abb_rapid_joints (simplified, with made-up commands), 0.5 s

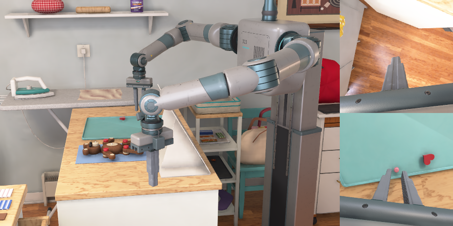R joints 89 95 -112 109 -98 69 -33, 378 -614 58, 0 0 -100, 75 -66 0, 26. L joints 90 33 -105 61 -83 77 -54, 756 329 110, 0 0 -100, -99 -15 0, 0. Torso joints 799. Base. Camera 1329 1540 736, -44 -85 -29, -89 46 -1
T_ROB_R: MoveAbsJ [89.3,94.7,-111.5,109.4,-97.6,68.9,-32.5], v10, fine, tool0;
T_ROB_R: g_MoveTo 25.6;
T_ROB_L: MoveAbsJ [89.7,33.5,-104.8,61.3,-83.0,76.8,-54.3], v10, fine, tool0;
T_ROB_L: g_MoveTo 0.0;
Set_torso [799.3];
Set_base [0.0,0.0,0.0];

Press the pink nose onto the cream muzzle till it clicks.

T_ROB_R: MoveAbsJ [88.5,94.4,-112.2,109.3,-98.5,67.4,-30.8], v10, fine, tool0;
Set_base [0.0,0.1,0.0];
